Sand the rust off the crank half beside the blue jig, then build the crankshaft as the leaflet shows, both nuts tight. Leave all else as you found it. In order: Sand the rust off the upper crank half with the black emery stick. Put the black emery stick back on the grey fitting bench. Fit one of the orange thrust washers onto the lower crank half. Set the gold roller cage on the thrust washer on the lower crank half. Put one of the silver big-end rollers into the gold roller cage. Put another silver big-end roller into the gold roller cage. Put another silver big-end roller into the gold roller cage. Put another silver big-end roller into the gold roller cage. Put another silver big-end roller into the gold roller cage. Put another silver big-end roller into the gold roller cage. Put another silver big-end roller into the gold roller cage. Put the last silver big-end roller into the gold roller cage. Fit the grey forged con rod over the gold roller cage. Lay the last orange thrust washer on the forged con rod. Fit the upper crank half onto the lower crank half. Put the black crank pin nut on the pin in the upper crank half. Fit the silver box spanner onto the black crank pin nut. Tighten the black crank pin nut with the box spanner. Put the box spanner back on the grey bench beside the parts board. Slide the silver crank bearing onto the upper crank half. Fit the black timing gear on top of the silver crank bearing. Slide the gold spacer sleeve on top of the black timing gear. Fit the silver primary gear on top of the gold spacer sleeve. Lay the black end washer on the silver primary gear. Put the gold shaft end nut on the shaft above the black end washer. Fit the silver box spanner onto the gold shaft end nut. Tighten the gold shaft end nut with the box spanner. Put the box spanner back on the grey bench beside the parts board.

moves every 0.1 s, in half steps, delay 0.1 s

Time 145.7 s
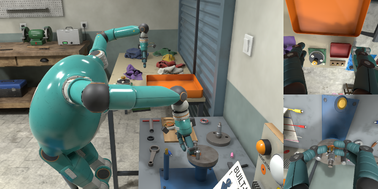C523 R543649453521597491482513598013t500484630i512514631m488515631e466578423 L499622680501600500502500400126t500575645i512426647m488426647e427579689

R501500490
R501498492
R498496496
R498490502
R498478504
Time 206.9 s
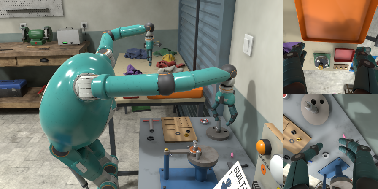C523 R592647512500600500577500436041t500470646i512529647m488529647e522591485 L509622689501600500503500400126t500575645i512426647m488426647e437579698

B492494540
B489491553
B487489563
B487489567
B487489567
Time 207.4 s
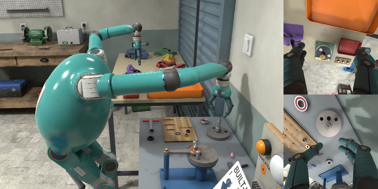C523 R593647536500600500586500448041t500470646i512529647m488529647e528591498 L483622697501600500518500402126t500575645i512426647m488426647e410579695

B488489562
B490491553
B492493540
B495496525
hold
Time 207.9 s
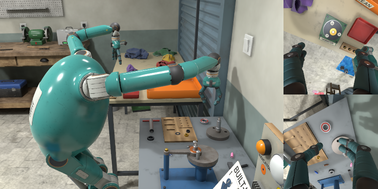C523 R589647567500600500595500468041t500470646i512529647m488529647e534591517 L447621701501600501539500408126t500575645i512426647m488426647e376579684

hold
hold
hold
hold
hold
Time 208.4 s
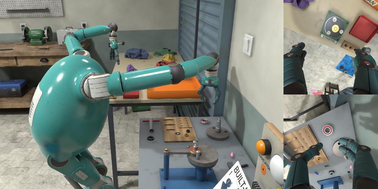C523 R589647570500600500595500469041t500470646i512529647m488529647e534591518 L445622701501600501540500408126t500575645i512426647m488426647e374579683

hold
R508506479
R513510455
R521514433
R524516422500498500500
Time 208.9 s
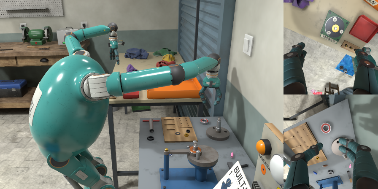C523 R590648565500600500595500470041t500470646i512529647m488529647e535591514 L444622701501600501540500408126t500575645i512426647m488426647e374579683

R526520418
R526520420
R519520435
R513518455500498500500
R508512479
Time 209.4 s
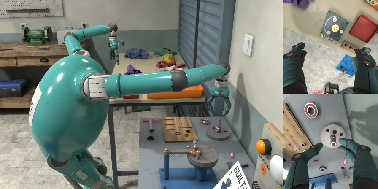C523 R596653544500600500596500470041t500470646i512529647m488529647e535594501 L444622701501600501540500409126t500575645i512426647m488426647e374579683

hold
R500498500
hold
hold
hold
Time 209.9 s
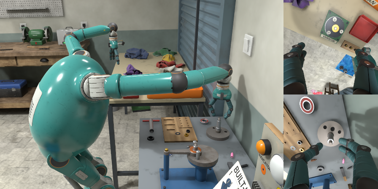C523 R597654541500600500596500471041t500470646i512529647m488529647e535594499 L444622701501600501540500409126t500575645i512426647m488426647e374579683

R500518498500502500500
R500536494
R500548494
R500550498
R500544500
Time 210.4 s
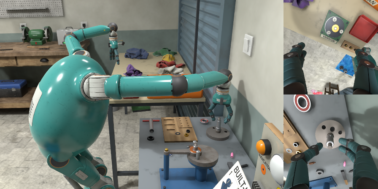C523 R597662541500600500596500470041t500470646i512529647m488529647e535597499 L444622701501600501540500408126t500575645i512426647m488426647e374579683

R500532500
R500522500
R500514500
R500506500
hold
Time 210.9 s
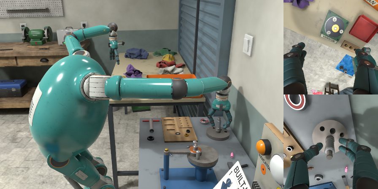C523 R597669541500600500596500470041t500470646i512529647m488529647e536601499 L444622701501600501540500409126t500575645i512426647m488426647e374579683

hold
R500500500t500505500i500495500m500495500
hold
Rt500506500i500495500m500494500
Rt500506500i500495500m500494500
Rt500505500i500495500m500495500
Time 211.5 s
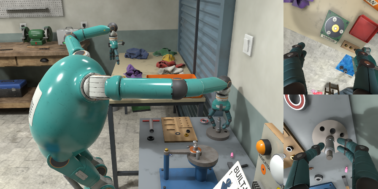C523 R597669541500600500596500470031t500476646i512524647m488524647e536602499 L444622701501600501540500409126t500575645i512426647m488426647e374579683

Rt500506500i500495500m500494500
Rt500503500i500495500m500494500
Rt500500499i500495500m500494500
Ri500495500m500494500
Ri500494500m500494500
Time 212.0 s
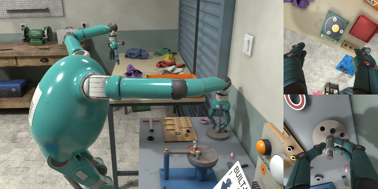C523 R597669541500600500596500470020t500479646i512517647m488516647e536602499 L444622701501600501540500409126t500575645i512426647m488426647e374579683

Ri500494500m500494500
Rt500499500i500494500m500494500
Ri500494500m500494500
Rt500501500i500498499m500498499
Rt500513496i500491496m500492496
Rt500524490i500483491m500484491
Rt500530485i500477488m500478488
